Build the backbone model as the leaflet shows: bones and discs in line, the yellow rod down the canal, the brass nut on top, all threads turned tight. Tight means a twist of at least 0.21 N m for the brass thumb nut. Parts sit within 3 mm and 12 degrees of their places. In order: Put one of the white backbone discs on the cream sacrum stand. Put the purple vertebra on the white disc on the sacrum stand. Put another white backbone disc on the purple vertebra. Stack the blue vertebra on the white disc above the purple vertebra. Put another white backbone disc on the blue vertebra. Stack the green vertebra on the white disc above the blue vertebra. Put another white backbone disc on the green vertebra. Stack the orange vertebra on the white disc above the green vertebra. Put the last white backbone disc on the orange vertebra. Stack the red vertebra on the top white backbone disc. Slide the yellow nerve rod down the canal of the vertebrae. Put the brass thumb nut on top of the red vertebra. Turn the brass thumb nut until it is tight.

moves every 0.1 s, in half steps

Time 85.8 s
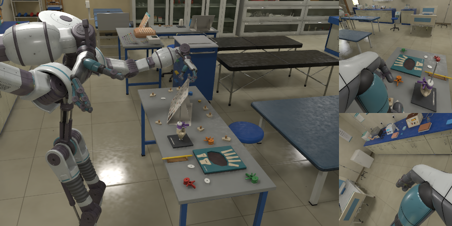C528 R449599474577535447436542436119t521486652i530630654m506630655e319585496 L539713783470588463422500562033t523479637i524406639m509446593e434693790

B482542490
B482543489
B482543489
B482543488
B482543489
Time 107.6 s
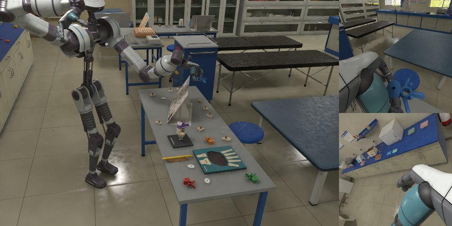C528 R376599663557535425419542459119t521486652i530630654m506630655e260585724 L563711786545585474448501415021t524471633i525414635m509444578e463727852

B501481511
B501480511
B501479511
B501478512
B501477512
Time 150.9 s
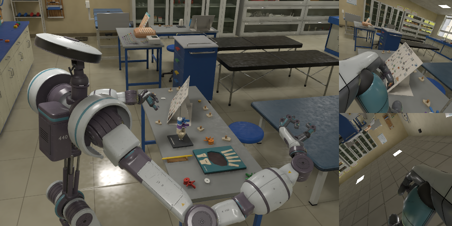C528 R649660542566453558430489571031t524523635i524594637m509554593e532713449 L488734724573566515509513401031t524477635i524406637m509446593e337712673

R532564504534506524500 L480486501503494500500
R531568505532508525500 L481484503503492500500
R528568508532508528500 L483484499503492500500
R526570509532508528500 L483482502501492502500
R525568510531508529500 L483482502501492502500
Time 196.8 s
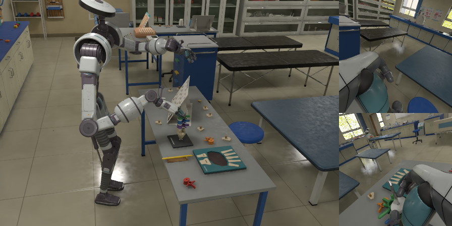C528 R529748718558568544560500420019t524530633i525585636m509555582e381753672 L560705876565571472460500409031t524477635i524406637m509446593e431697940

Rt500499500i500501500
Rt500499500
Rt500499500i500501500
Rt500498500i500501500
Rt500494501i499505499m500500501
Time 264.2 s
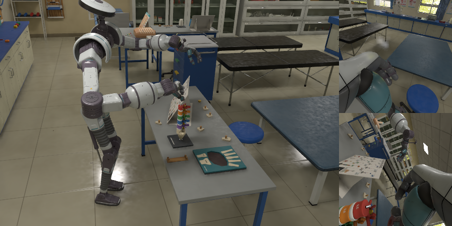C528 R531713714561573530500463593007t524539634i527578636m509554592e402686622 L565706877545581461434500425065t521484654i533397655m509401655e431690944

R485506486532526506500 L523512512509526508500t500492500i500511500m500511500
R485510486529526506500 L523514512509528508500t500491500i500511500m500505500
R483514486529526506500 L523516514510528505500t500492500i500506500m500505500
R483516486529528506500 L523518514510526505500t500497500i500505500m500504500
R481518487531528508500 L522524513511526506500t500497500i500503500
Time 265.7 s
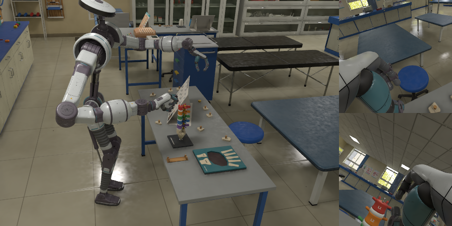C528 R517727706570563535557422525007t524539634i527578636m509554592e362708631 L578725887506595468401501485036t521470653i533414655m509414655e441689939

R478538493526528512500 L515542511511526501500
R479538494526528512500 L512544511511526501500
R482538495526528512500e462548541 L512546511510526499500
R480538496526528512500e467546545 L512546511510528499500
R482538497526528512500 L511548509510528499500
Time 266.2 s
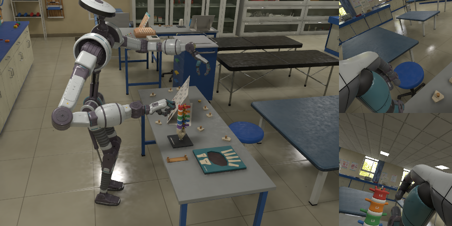C528 R512737704572562532568427489007t524539634i527578636m509554592e352720641 L581738890498597477401501511036t521470653i533414655m509414655e446693935

R485536498527528513500 L509546508509528498500
R485538498527528513500 L508552506509528498500
R486536499526528512500 L507554505509528498500
R487534501525528513500 L505552503510528496500
R489532499525528513500e488542550 L504554502510528496500e515512481
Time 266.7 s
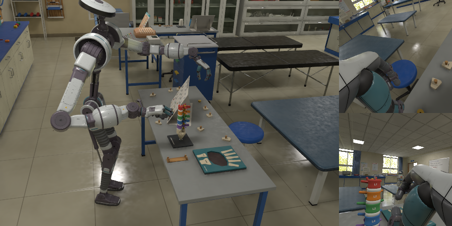C528 R508745703573562530568440459007t524539634i527578636m509554592e345733654 L583749892495599485406501533036t521470653i533414655m509414655e451697930

R492532499525528513500e492542552 L503556500507528496500
R492530499525530513500e495546558 L503556497507528496500
R493528501523530514500 L500560494507528496500
R494526502523530514500 L498560491509528495500
R497524503523528514500 L496560490507528496500
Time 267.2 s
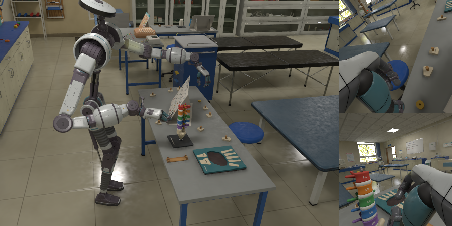C528 R506753703572565525559461429007t524539634i527578636m509554592e344744668 L583765891496600494418501558036t521470653i533414655m509414655e455702924

R497522503523528514500 L494558487506526495500
R497520503523530514500 L494558484506524495500
R498516501523530514500e524542561 L494556481506522495500
R500514503523526514500 L494552481505520496500
R501510502519524513500 L493550482503516497500
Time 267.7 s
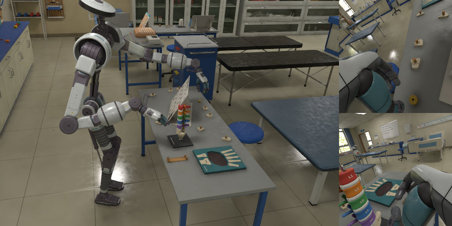C528 R505758703570568522543484411007t524539634i527578636m509554592e348754684 L582779888499600499432501573036t521470653i533414655m509414655e457707918

R500508503518520511500 L494546484502512499500
R500504503514518509500 L495540488
R500502500512514508500 L498534494502502499500
R502500499509512508500 L499528496
R502500499507508505500 L499520498
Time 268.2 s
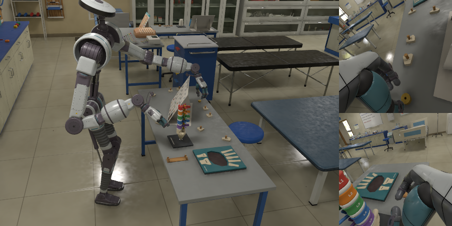C528 R505759704568570521531498405007t524539634i527578636m509554592e353760694 L581788885500600500436500577036t521470653i533414655m509414655e458711914

R500500500 L499510498
hold
hold
R500500500
L500502500
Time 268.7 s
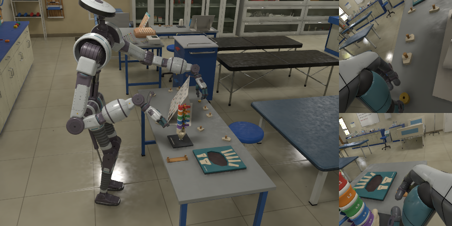C528 R505759704568571520529500404007t524539634i527578636m509554592e354760695 L581790885501600500436500577036t521470653i533414655m509414655e458712914

L496514501
L492528499e499504498
L489536499500500503500e499508496
L493534501e502508493
L494530500
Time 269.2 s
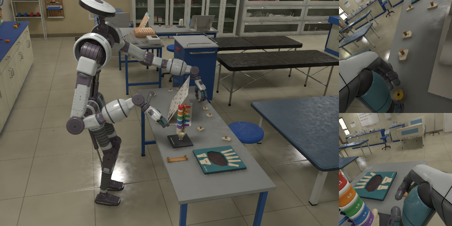C528 R505760704568571520529500404007t524539634i527578636m509554592e354760695 L579796885499600500436500577036t521470653i533414655m509414655e458713913

L499524498
hold
L500506500
hold
hold
Lt500497500i500503500m500504500
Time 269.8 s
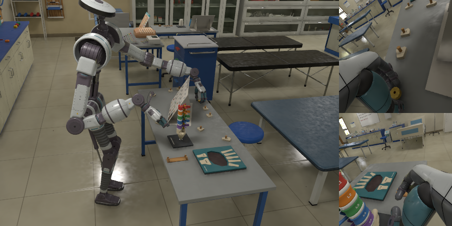C528 R505760703568571520529500404007t524539634i527578636m509554592e354760695 L579799885499600500436500577036t522470653i533414655m509414655e458714911

Lt500495500i500505500m500505500
Lt500495500m500505500
L500502500t500494500i500505500m500505500
Lt500495500i500505500m500505500
Lt500495500i500505500m500505500
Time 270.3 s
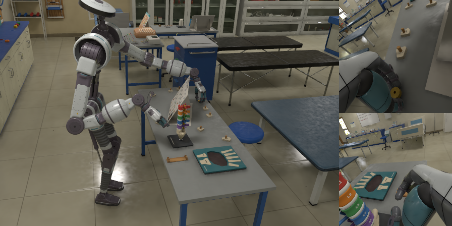C528 R505760703568571520529500404007t524539634i527578636m509554592e354760695 L579799885499600500436499577024t522465654i533421655m509422655e458714911

Lt500494500i500505500m500506500
Lt500499500i500501500m500502500
Lt500494498i500501499m500502498
Lt500490497i499503499m500503498
Lt501486496i499505498m500505497
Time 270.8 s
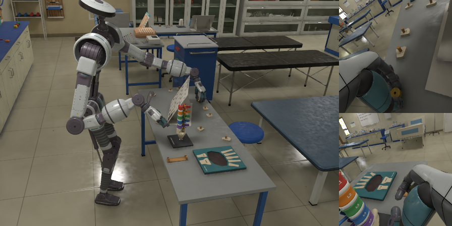C528 R505760703568571520529500404007t524539634i527578636m509554592e354760695 L579799885499600500436499577019t522463653i534423654m509424654e458714911

hold
Li499506499m500506498
hold
hold
Li499506498
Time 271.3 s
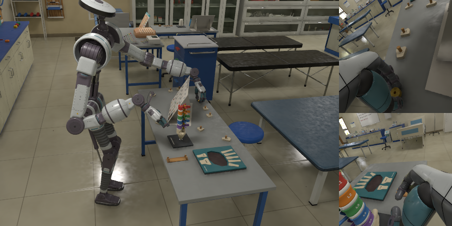C528 R505760703568571520529500404007t524539634i527578636m509554592e354760695 L579799885499600500436500577018t522462653i533424655m509424655e458714911

hold
L500500500
L501484502
L503464503
L507436505
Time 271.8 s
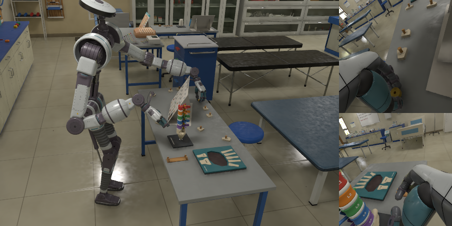C528 R505760704568571520529500404007t524539634i527578636m509554592e354760695 L579796885499600500436500577018t522462653i533424655m509424655e458713913

L508420506
L509404508491496505500
L512392508481490509500
L514388504472486514500e513464512
L510392499469484516500e513464512
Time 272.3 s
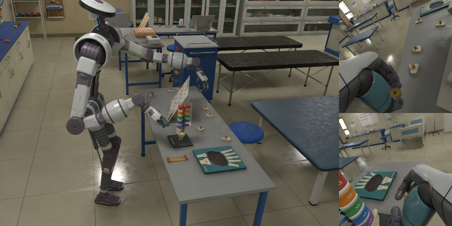C528 R505759703568571520529500404007t524539634i527578636m509554592e354760695 L581772886495599490432504573018t522462653i533424655m509424655e458706918

L504392486469482519500
L496392474472482522500
L493392458478482524500
L487398445487484525500
L479410431495488525500
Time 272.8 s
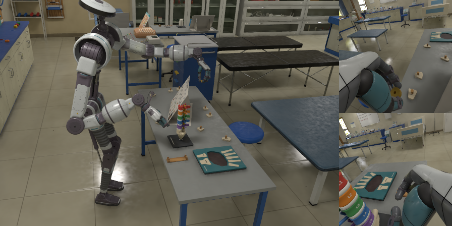C528 R505759704568571520529500404007t524539634i527578636m509554592e354760695 L580745878481593468420504560018t522462653i533424655m509424655e460699921

L474418419503490524500
L469430410507492523500e515466505
L466438403513492521500
L462448398514492519500
L459454392516492518500
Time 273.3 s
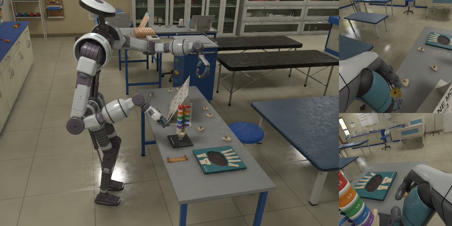C528 R505760704568571520529500404007t524539634i527578636m509554592e354760695 L572728855466590473416485553018t522462653i533424655m509424655e463691922

L459462392516490512500
L458466391515488508500
L455474391514488504500
L454478389514488501500
L455482388513486499500e527494474
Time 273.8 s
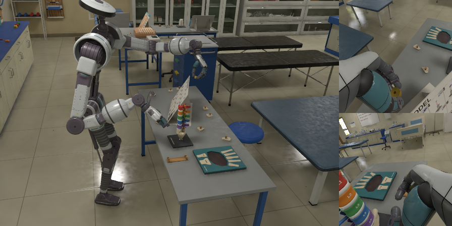C528 R505760704568571520529500404007t524539634i527578636m509554592e354760695 L562721831463591481413473542018t522462653i533424655m509424655e469690917

L454486386513484497500
L454488386510484494500
L452490388511484491500
L454494386511484491500
L455492388511484488500
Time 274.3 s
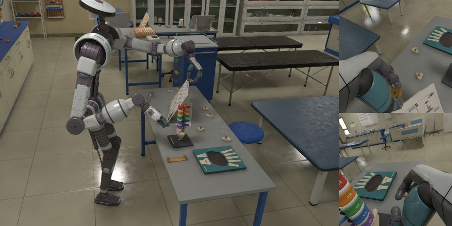C528 R505760704568571520529500404007t524539634i527578636m509554592e354760695 L550718804470594485407474527018t522462653i533424655m509424655e477690907

L455496385511484488500
L455498385511484488500e548504421
L457500384509484489500e550502411
L458500385509486486500
L458502385509486486500
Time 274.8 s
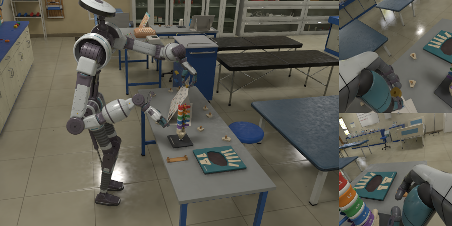C528 R505760704568571520529500404007t524539634i527578636m509554592e354760695 L539717772483598490402484510018t522462653i533424655m509424655e489692887

L460502384508486488500
L463502381509488489500e540500378
L464504383509488489500e536496373
L468504384509488489500e529488374
L471504387506490489500e531460383
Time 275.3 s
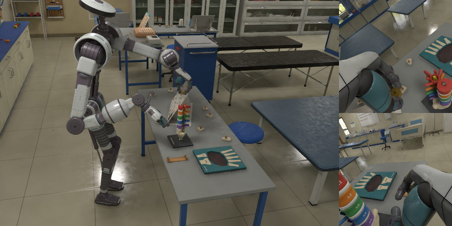C528 R505760704568571520528500404007t524539634i527578636m509554592e354760695 L531718747493600495400493499018t522462653i533424655m509424655e498693857

L475502395505492490500e533428397
L480504406505492493500e532416409
L485506422503494495500e521428421
L492506433502496496500e511456430
L496508450
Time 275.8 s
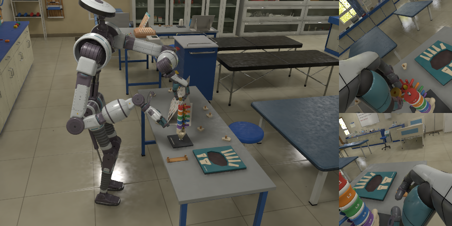C528 R505760703568571520528500404007t524539634i527578636m509554592e354760695 L526719723500600500400500492018t522462653i533424655m509424655e504676834

L500512466
L501508483500500500500
L499502493
L500500500
hold
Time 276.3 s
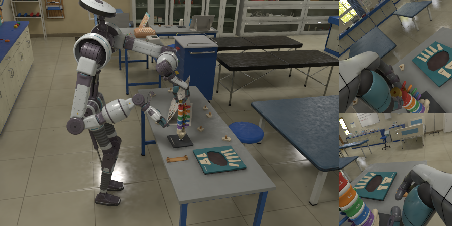C528 R505760704568571520529500404007t524539634i527578636m509554592e354760695 L526721716500600500400500491018t522462653i533424655m509424655e503677829

hold
Le503484500
Le510456502
L500498500e513430502
Le513422499
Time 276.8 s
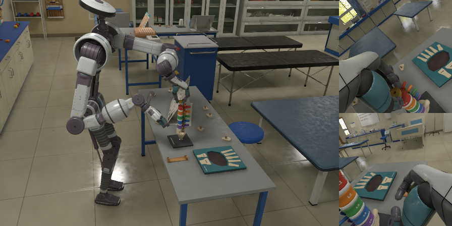C528 R505760703568571520529500404007t524539634i527578636m509554592e354760695 L526721717500600500400500491018t522462653i533424655m509424655e505670830

Le509420498
Le506420495
Le503418492
L500498500e502418490
Le499418487
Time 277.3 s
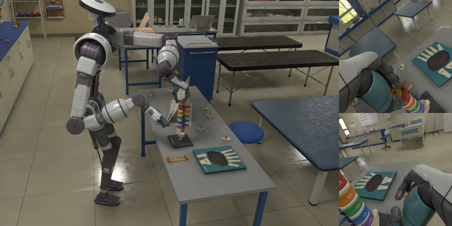C528 R505760704568571520529500404007t524539634i527578636m509554592e354760695 L526721717501600500400501491018t522462653i533424655m509424655e506650829

Le494418484
Le491418481
Le489418478
L499500498500498500500e487428476
L500496500e490452485
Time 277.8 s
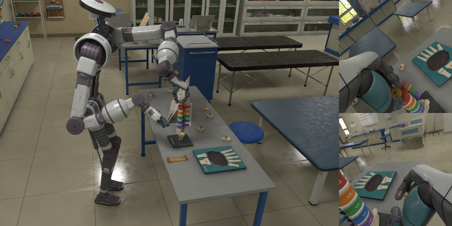C528 R505760704568571520529500404007t524539634i527578636m509554592e354761695 L526721717500600500400501491018t522462653i533424655m509424655e504630824

Le495478494
hold
hold
hold
hold
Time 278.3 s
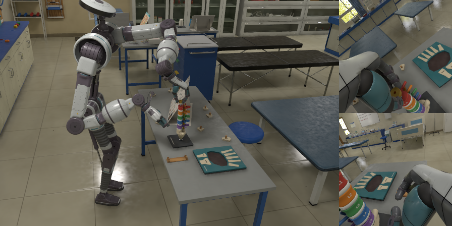C528 R506759704568571520529500404007t524539634i527578636m509554592e354760695 L526721717501600500400501490018t522462653i533424655m509424655e504627823

L497496508
L493490517t500489497m499506497
L494488521498500501500
L495490518
hold
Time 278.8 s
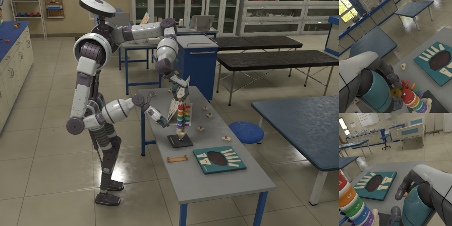C528 R505760704568571520529500404007t524539634i527578636m509554592e354760695 L525719720500600500400500490017t522462653i533424655m508425654e504626827

hold
hold
L499500498
hold
L503500497
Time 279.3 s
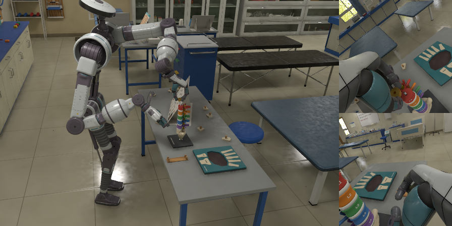C528 R505760703568571520529500404007t524539634i527578636m509554592e354760695 L525719720500600500400500490017t522462653i533424655m508425654e504626827

L506500489
L508504485
L508510485
L506512489
L503512495502500499500
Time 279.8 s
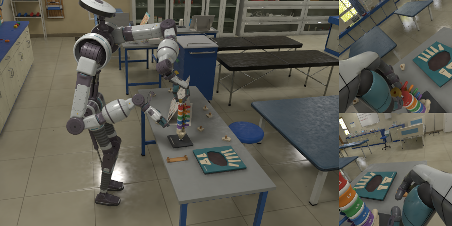C528 R505760703568571520529500404007t524539634i527578636m509554592e354760695 L526720717500600500400500490017t522462653i533424655m508425654e504628825

L502508499
hold
hold
hold
L500502500
L502506499e497498497
